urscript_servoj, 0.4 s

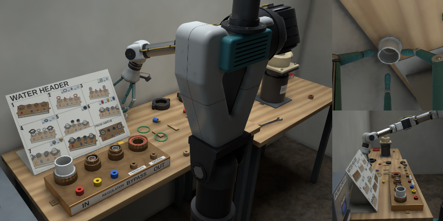R joints 68 29 -84 58 83 -55 -94, 768 -207 63, 26 26 -93, -53 85 9, 72, tips 0 -42 199, 36 21 199, -37 21 200. Torso joints 500. Base. Camera -439 560 787, 67 -58 -47, -65 -76 1
servoj([1.1829, 0.5141, -1.4628, 1.0197, 1.4399, -0.9636, -1.6426])
rq_move(151)
set_thumb([0.000, -0.042, 0.199])
set_index([0.036, 0.021, 0.199])
set_middle([-0.037, 0.021, 0.200])
set_torso([0.500])
set_base([0.000, 0.000, 0.0000])

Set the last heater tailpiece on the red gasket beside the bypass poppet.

servoj([1.1722, 0.5094, -1.4619, 1.0065, 1.4393, -0.9537, -1.6523])
rq_move(150)
set_thumb([0.000, -0.043, 0.199])
set_index([0.037, 0.021, 0.199])
set_base([0.000, 0.000, 0.0001])
